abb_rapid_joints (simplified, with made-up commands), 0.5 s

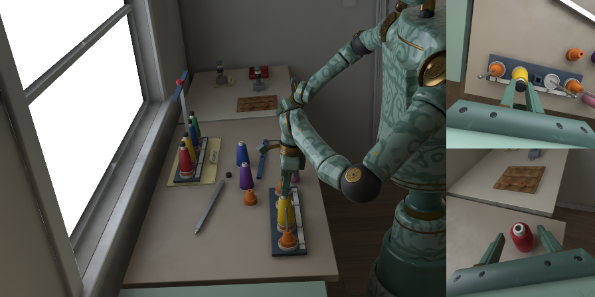R joints 23 71 -57 79 26 -59 -54, 403 -671 71, 39 -66 -64, -86 -51 0, 68. L joints 51 26 -64 106 87 -124 -72, 439 109 153, 19 2 -98, 1 -100 -2, 21. Torso joints 435. Base. Camera 453 1366 936, 11 -89 -45, -99 -6 -11
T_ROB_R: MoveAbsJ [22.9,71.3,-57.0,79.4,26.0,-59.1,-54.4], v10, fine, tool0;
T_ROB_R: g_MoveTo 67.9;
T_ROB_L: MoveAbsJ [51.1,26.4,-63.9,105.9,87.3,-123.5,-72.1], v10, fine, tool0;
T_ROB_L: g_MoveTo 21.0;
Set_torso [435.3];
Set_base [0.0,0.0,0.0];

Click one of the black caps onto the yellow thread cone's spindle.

T_ROB_R: MoveAbsJ [22.9,71.2,-57.0,79.3,26.0,-59.1,-54.5], v10, fine, tool0;
T_ROB_R: g_MoveTo 35.9;
T_ROB_L: MoveAbsJ [51.1,26.5,-63.9,105.9,87.2,-123.5,-72.2], v10, fine, tool0;
T_ROB_L: g_MoveTo 12.6;
Set_base [0.0,0.1,0.0];
